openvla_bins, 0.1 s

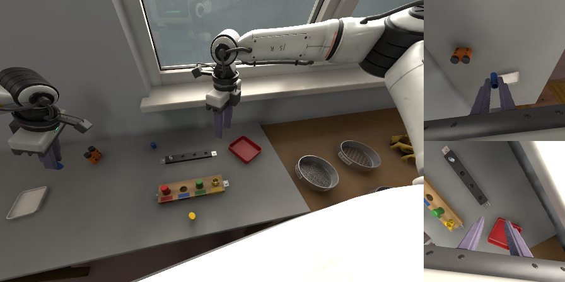R 42 -42 518, 3 67 74, 54 -64 55, 50. L -484 62 431, -49 64 59, 21 75 -63, 18. Base. Camera 492, 0 -65 -76

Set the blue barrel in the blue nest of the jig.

132 124 134 129 132 134 100 147 130 127 128 128 128 26 128 128 128
